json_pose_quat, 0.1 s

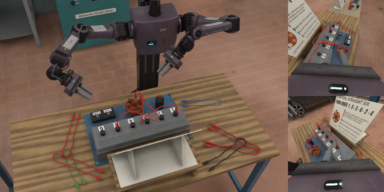R 561 -477 371, 42 73 -54, 87 -50 0, 23. L 467 -68 359, 26 -72 -64, -94 -34 0, 23. Base. Camera 1649 -438 1590, -64 15 -76, 22 98 1
{"right": {"position": [0.561, -0.477, 0.371], "rotation": [0.238, -0.760, -0.439, -0.416], "gripper": 0.023}, "left": {"position": [0.467, -0.068, 0.359], "rotation": [0.243, 0.743, -0.520, 0.345], "gripper": 0.023}, "base": [0.000, 0.000, 0.000]}

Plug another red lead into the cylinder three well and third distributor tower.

{"right": {"position": [0.563, -0.473, 0.371], "rotation": [0.237, -0.760, -0.439, -0.415]}, "left": {"position": [0.468, -0.065, 0.359], "rotation": [0.244, 0.743, -0.520, 0.345]}, "base": [0.028, 0.045, -0.100]}
